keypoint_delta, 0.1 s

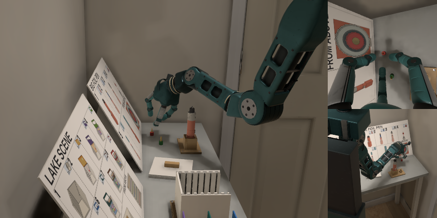R -11 433 1230, -29 88 37, 79 44 -43, 37, tips 0 -26 153, 23 13 152, -23 13 153. Base. Camera 511, 1 31 95, 100 -3 0

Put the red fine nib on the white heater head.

R485507519523523478514505478t500503500i497498499m503498499 B500500500
